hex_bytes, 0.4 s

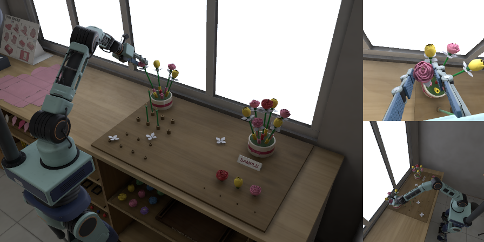R -252 874 1728, 50 70 52, 87 -34 -37, 45. Base. Camera 1152, -2 60 80, 100 3 0

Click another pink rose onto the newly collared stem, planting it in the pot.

7D07FB831800800800BB7800800800
